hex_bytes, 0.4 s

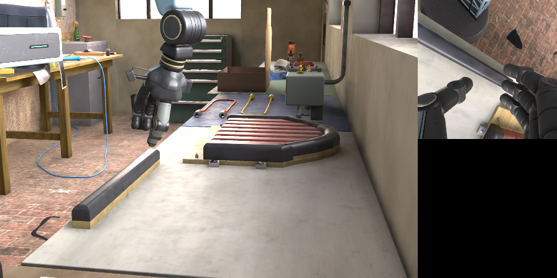R -149 275 1344, -32 92 23, -28 -32 90, 50, tips 0 -38 176, 30 36 178, 0 36 178, -30 36 178. Camera 394, 0 22 98, 100 0 0

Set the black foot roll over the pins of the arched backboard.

92F6A47E482B86D499ABB800800800800800800800800800800800800
